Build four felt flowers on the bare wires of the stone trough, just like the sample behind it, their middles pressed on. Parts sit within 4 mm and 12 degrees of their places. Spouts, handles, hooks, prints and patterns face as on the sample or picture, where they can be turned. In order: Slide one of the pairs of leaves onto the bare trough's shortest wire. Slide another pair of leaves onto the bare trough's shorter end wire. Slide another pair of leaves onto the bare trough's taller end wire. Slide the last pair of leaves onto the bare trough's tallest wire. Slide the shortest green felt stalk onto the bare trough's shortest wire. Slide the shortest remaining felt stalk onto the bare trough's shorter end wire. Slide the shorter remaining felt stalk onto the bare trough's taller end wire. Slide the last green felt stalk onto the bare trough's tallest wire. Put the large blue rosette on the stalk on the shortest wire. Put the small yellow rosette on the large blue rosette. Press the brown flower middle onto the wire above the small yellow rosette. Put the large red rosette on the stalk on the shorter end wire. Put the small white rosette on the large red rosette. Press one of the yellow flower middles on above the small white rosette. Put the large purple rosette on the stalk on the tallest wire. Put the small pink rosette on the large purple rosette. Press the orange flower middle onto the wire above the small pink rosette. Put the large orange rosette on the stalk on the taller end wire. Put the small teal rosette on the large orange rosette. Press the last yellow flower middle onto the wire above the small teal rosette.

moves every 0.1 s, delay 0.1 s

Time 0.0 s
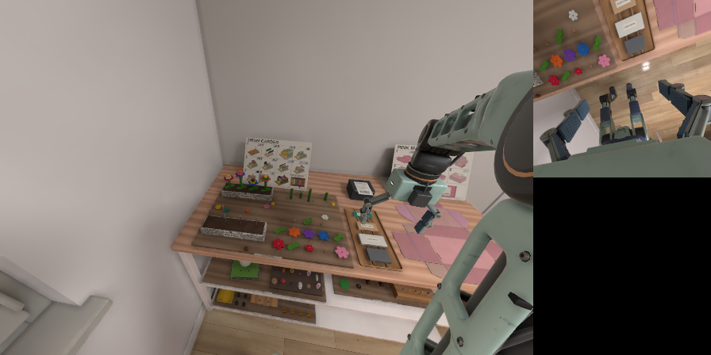C536 R592608333501600501598500478138e548509262

hold
B503502500
B512509500
B523517500
B533524500
B540529500
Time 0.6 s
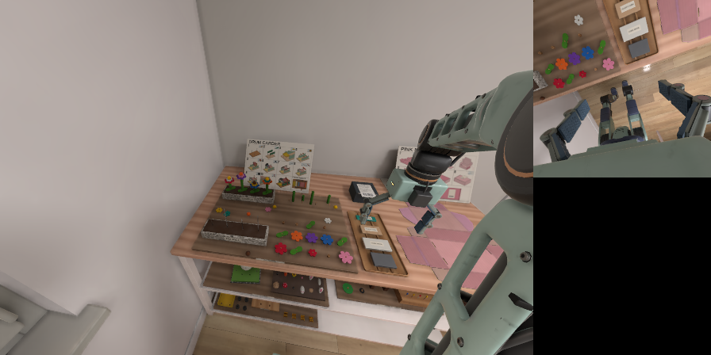C536 R592608333500600501598500478138e549509260

B542530500
B539528501
B533524501
B524518500
B513509500
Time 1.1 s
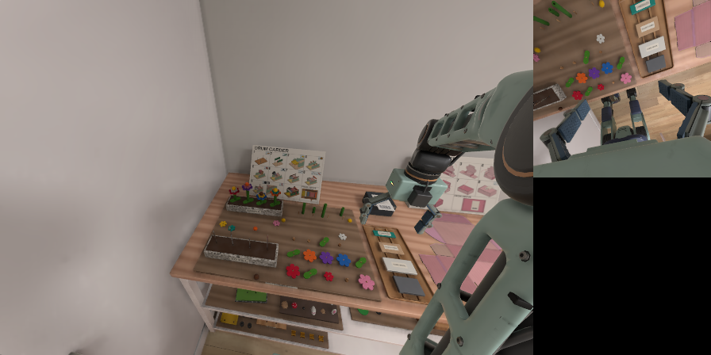C536 R592608333501600500598499478138e549509260

hold
hold
hold
hold
hold
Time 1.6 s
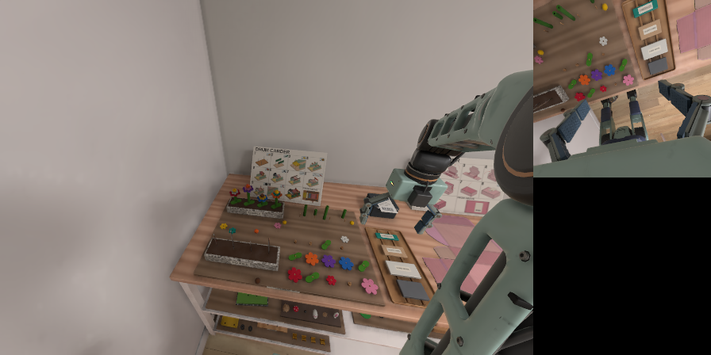C536 R592608333501600501598500478138e548509262

R501506501500504500500
R502513502500508500460
R503524503500513500460
R505534504500517500460
R505540504500519500460
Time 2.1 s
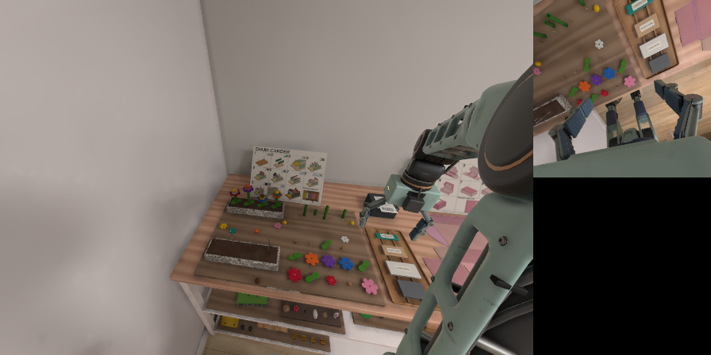C536 R593615334500600500593500464120e548510265

R505543504500519500460
R505545503500519500460
R505548504500519500460
R505549505501518499463
R504551504501517499500
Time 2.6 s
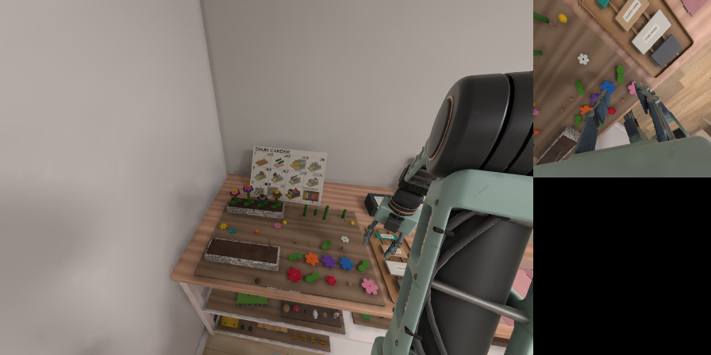C536 R596641336500600500574500433048e552516280

R503547503501513500500
R502540502500509500500
R501528501500505499500
R500518500
R500511499501500500500
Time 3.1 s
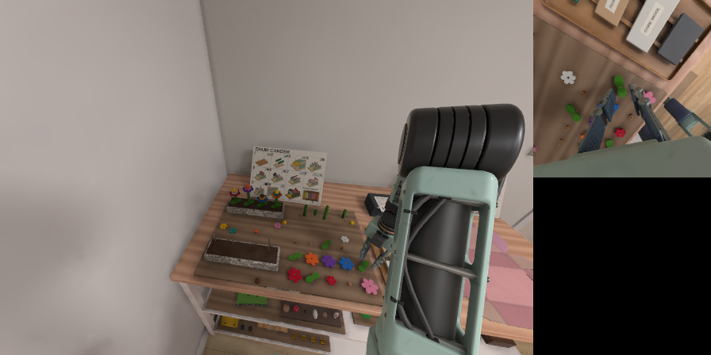C536 R597662337501600500560499420033e557525294

R500505500
hold
R500500500
hold
hold
R499503502
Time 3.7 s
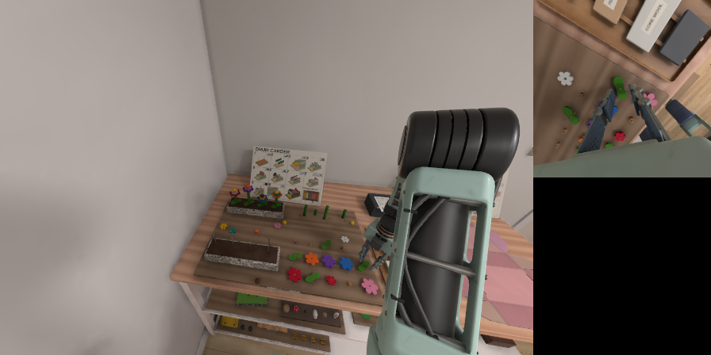C536 R597664337500600500561500421033e558527296

R499507503
R499511502
R499513501
R499511500
R500507500
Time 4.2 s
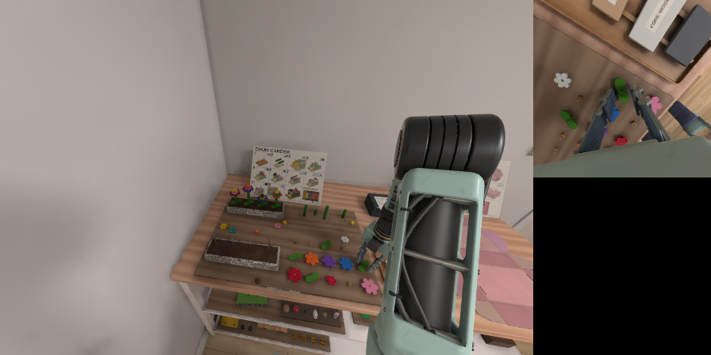C536 R597669338500600500561500421033e559529298

R500503500
hold
hold
R500500500500500500480
hold
hold
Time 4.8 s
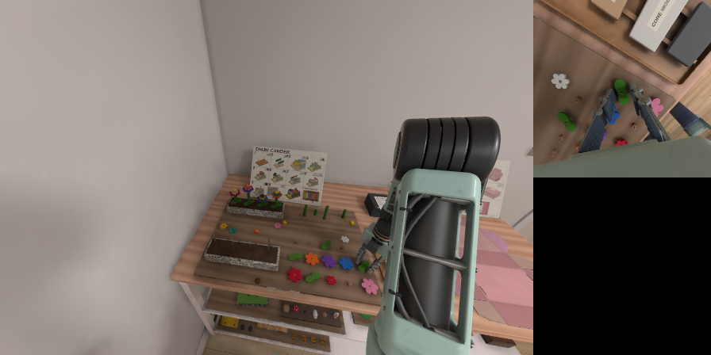C536 R597670338500600500561500421030e560530299

hold
hold
hold
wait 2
R500494500
R499486500
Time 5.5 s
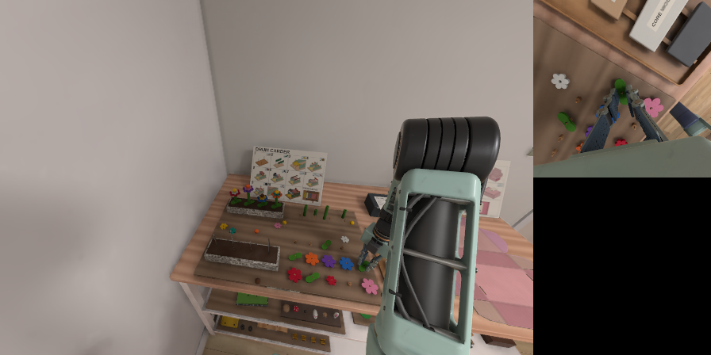C536 R597670338500600500561500421017e560530299

R492479500
R483474501500501500500
R470471503
R460472504500502500500
R454475504499503500500
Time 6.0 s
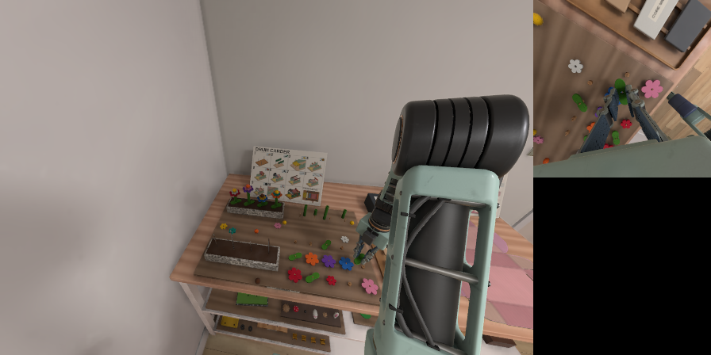C536 R587657339501600501560501420017e552523292

R452476505499503500500
R450478505499502501500
R450481505500502501500
R450482505500503501500
R449482505
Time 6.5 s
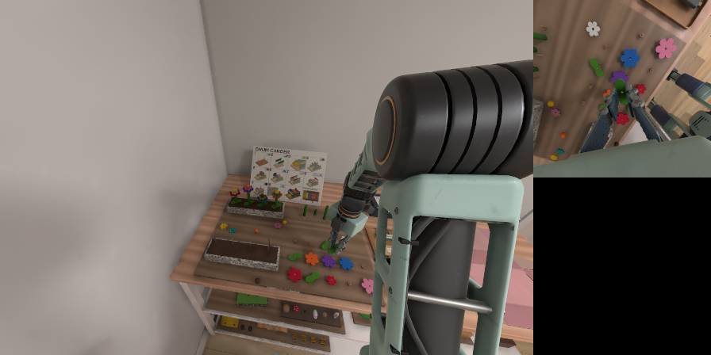C536 R560645341501600501556500417017e538515281

R448484505499502500500
R448485505500503500500
R448486506500503500500
R448487505500503501500e483500493
R448490506500503501500
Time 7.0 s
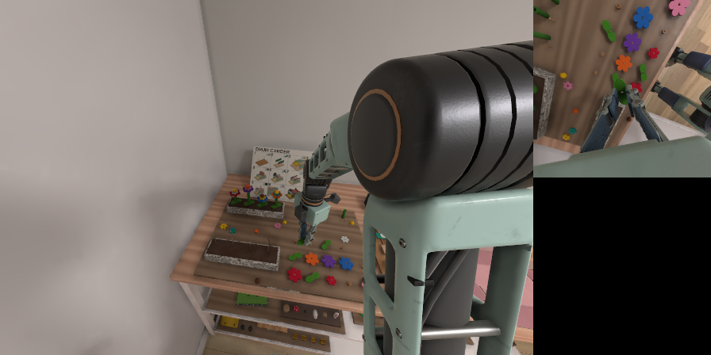C536 R531636344501600501551500414017e530513273

R447491506500503501500
R447493505500502500500
R446495505500502500500
R446500506500503501500
R449505506500503501500
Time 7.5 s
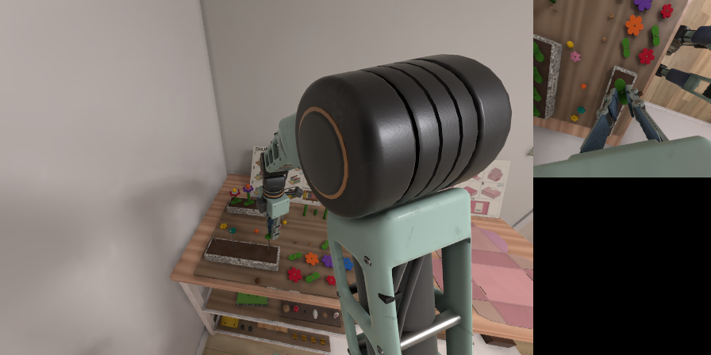C536 R502632346501600500547500412017e520514273

R458513504500502501500
R469519503
R484520502501501501500
R494516501
R499510500
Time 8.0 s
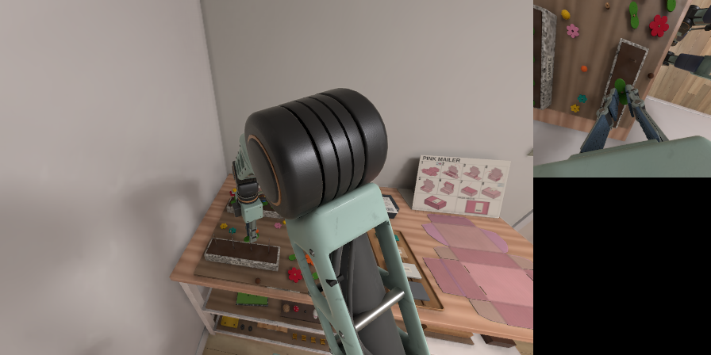C536 R485640347500600500544500410017e510520278

R501505500
R501502500
hold
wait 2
R500501500
R498503500
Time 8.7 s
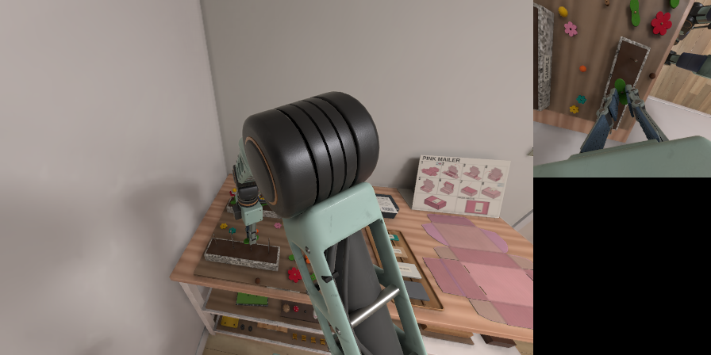C536 R485642347500600501544501410017e509521279

R498505499
R499505499
R500505500
R500505500
R500504500
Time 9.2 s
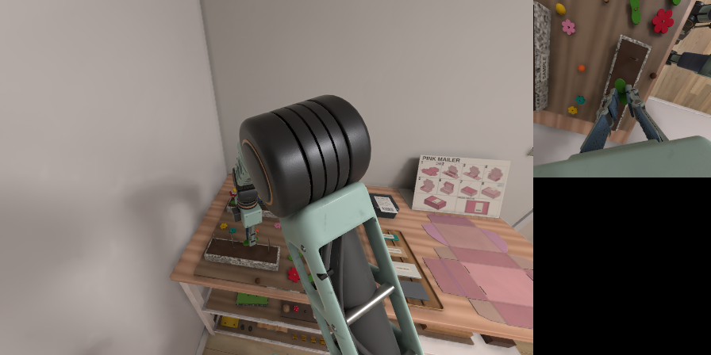C536 R484645347500600501544501410017e508522280

hold
R500501500
hold
hold
R500505500
R500511500
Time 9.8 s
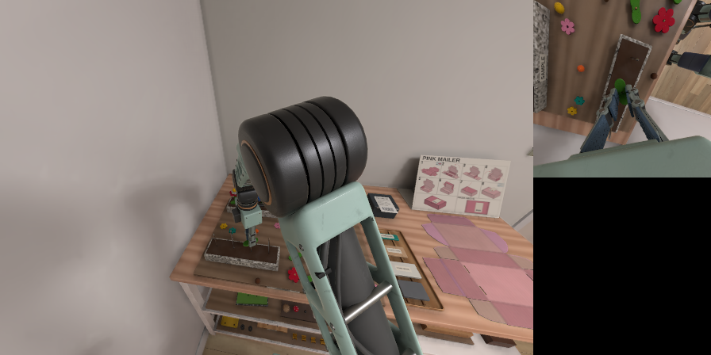C536 R484646347500600501544501410017e508522281

R500519500
R500525500
R500525500
R501521500
R501514500
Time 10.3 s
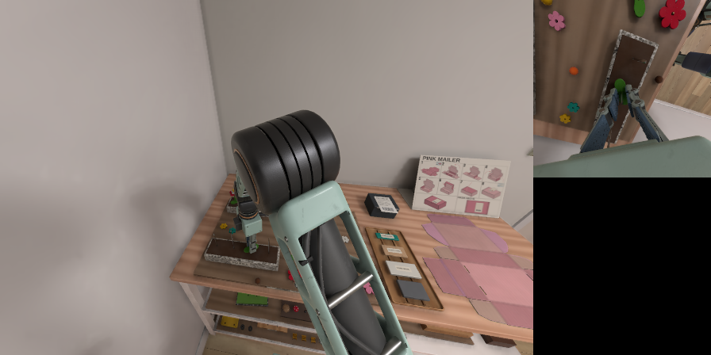C536 R484657347500600500544500410017e505526285

R500509499500500500514
R500504500
R500501500
hold
hold
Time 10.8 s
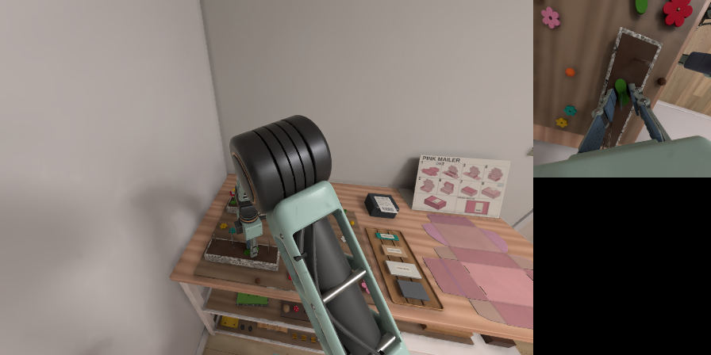C536 R484661347500600500544500410031e504528288

hold
R500494500
R500486500
R500474500
R500464500
R502457500
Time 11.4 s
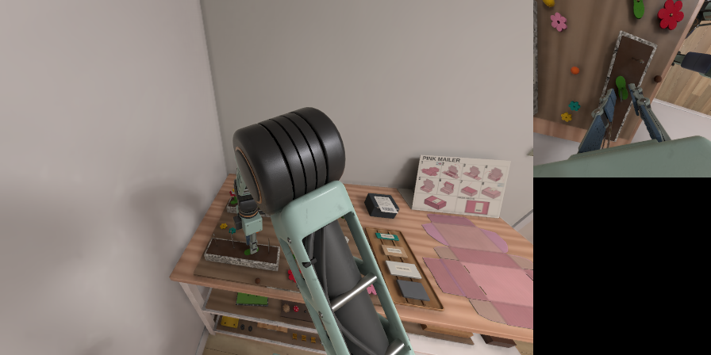C536 R484652347500600501544501410031e506525285

R505457500
R515462500500501499500
R527472500500502499500
R540485500499503500500
R549495500499503500500
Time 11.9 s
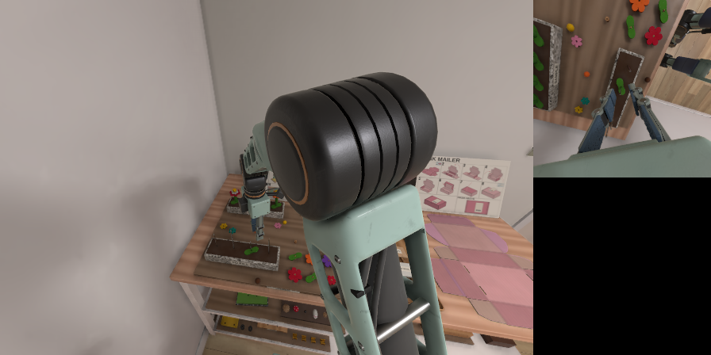C536 R493633347500600501542501409031e514517275

R551507499500503500500
R548515499500503500500
R544524500500503500500
R541532500
R533538500500502499500
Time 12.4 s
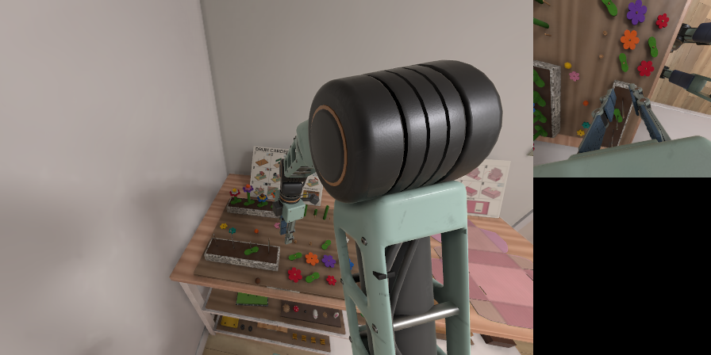C536 R519640347499600501537501407031e523515277

R526542499
R516540499500501500500
R509535500
R504525500
R501516500
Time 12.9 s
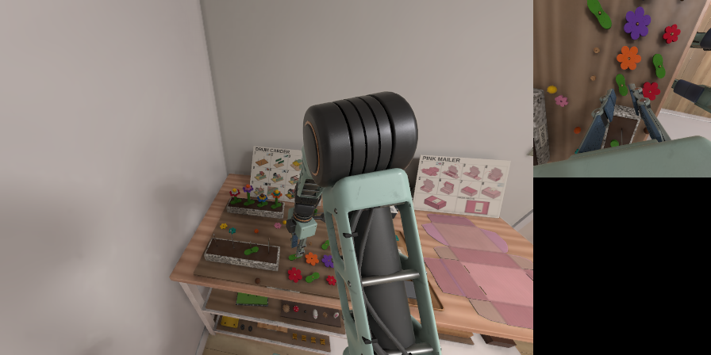C536 R530661347500600500535500406031e524522290

R500508500
R500505500
hold
hold
hold
R500503500
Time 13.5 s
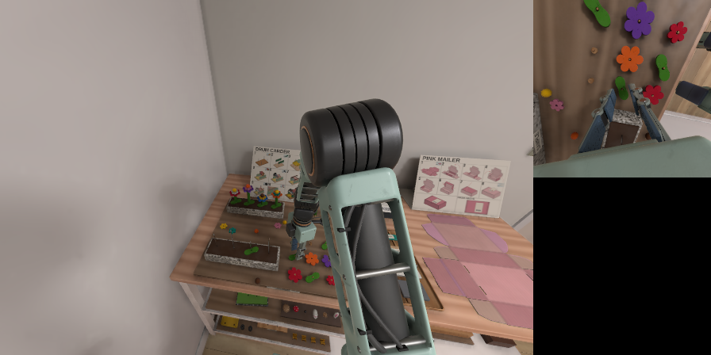C536 R530664347500600501535501406031e524525293

R499507500
R499511500500501500500
R499513500
R500511501
R500506501
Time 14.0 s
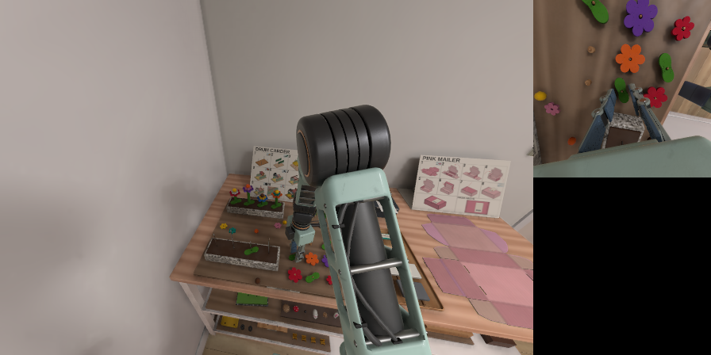C536 R529669347500600500535501406031e523527296

R500503500
hold
hold
R500500500500500500482
hold
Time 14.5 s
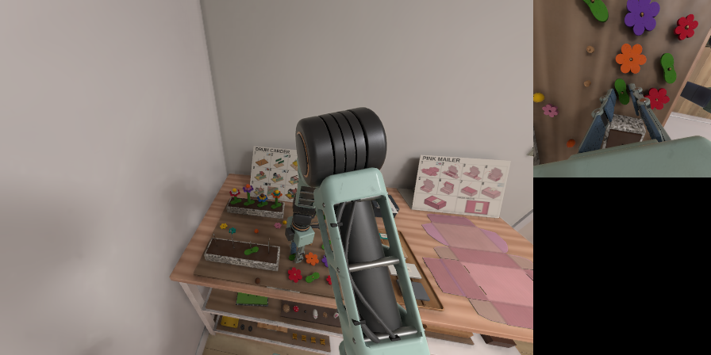C536 R529670347500600501535501406031e523528297

hold
hold
hold
hold
R500494500
R500486500
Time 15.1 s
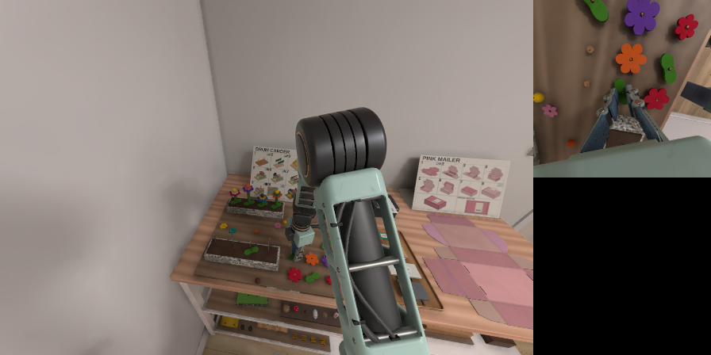C536 R529670347500600501535501406017e523528297

R500473500
R498463500e496482475
R492455500500499499500e495481470
R485453501
R478453502
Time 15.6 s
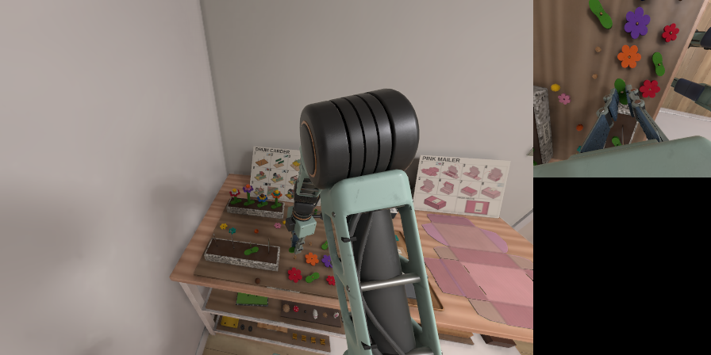C536 R528655347500600501535501406017e523520286

R471456502499499500500
R464463502
R458468503499498500500
R454473504
R452479504500498501500
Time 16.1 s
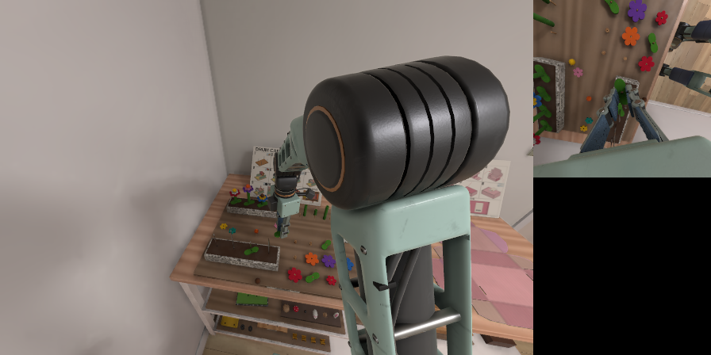C536 R511632348501600501537500407017e521515274

R451485504500498501500
R448488504500498501500
R448492504500498500500
R448497504
R448501504500498501500
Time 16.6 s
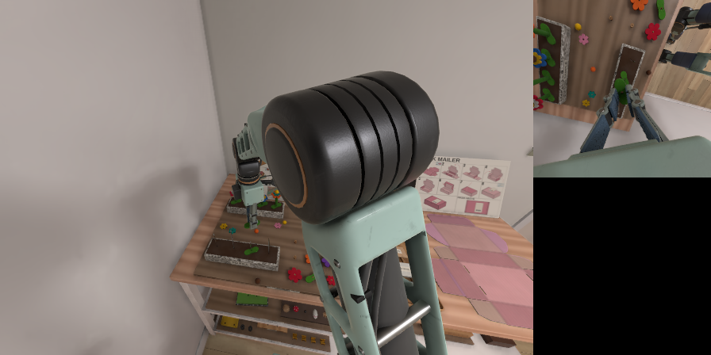C536 R484624350500600500540500408017e513517275

R447505504500498501500
R450512504500498501500
R452518504
R463522503501499501500
R474524502
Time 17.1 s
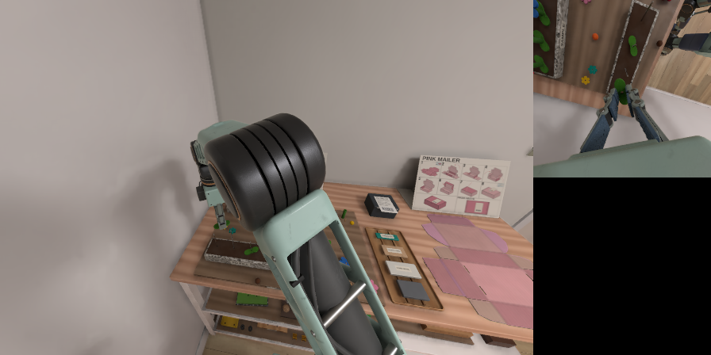C536 R456628351500600500543500410017e499527281

R488520501
R496515501
R499510500
R500505500
hold
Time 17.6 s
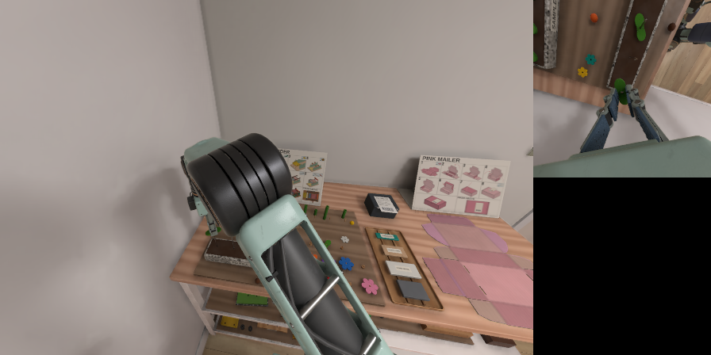C536 R448638352499600501543501410017e493533284

hold
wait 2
R500501500
R499503500
R499505500
R499506500
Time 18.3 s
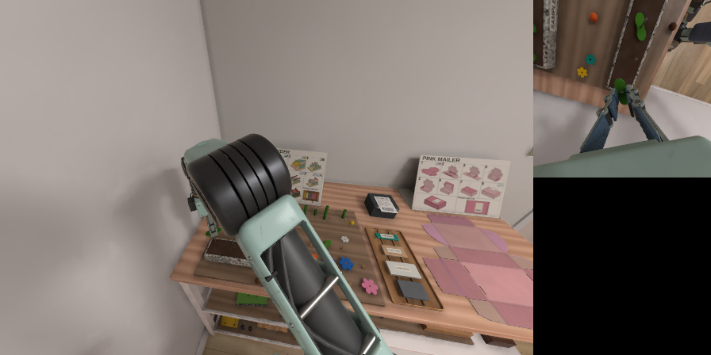C536 R448639352499600501543501410017e493533284

R500506500
R500505500
R500504500
hold
hold
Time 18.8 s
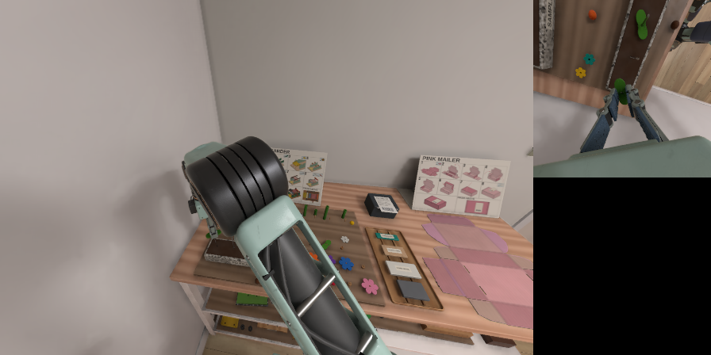C536 R448642352499600501543501410017e493534285

hold
R501506500
R500514500e494506501
R500525500
R500531500
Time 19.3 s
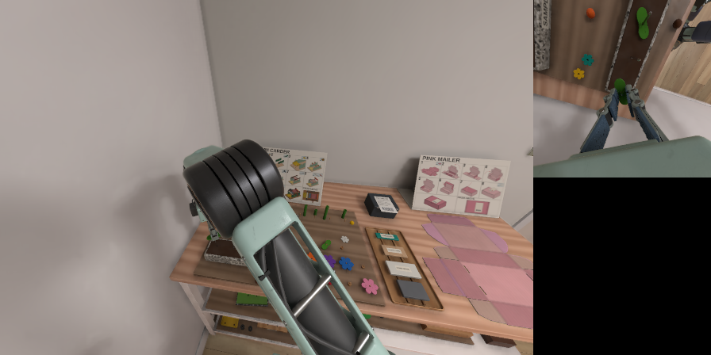C536 R448646352499600500543501410017e491535285

R500531500
R500526500
R500519500
R500512500500500500514
hold
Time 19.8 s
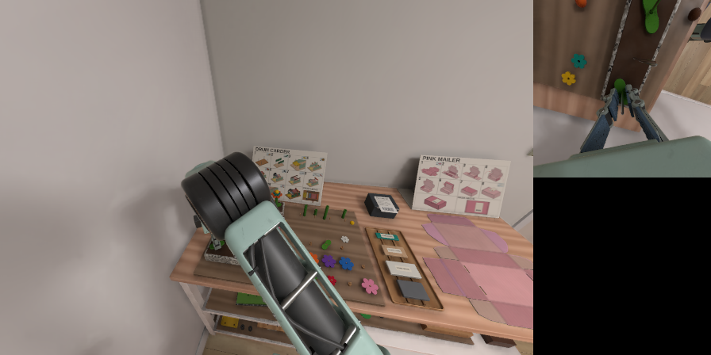C536 R448660352499600500543501410017e488541289

R500501500
hold
hold
hold
R500494500
R500485500
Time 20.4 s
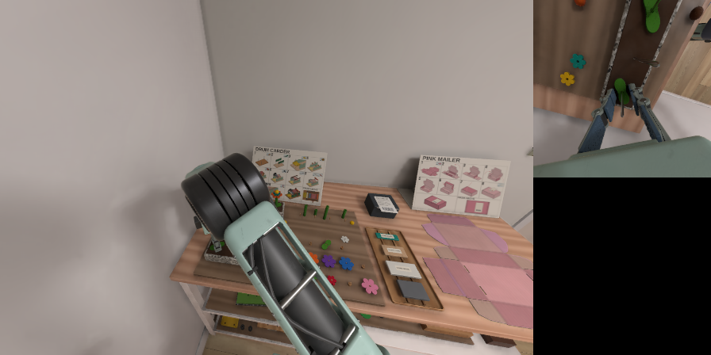C536 R448660352499600500543501410031e488542289

R500471500
R500460500
R500454499
R502453499
R511458497
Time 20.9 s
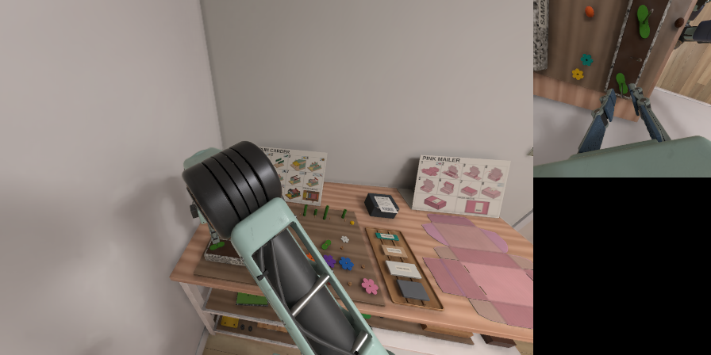C536 R448644352499600501543501410031e492535285

R523467494
R537476490
R547484487500499500500
R552492485
R553497485
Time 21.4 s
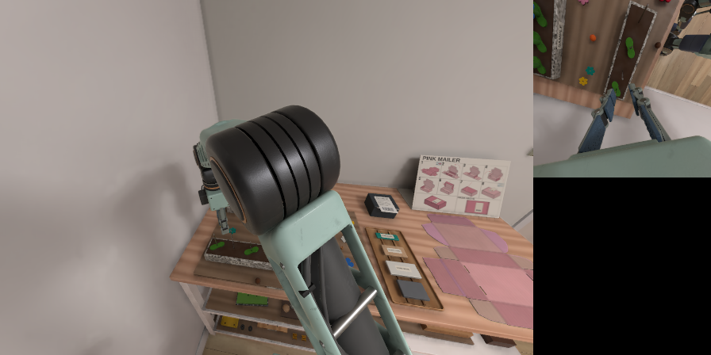C536 R463627348499600501544502410031e504522276

R553501485499500499500
R552504485
R552508485
R551510485
R552513485
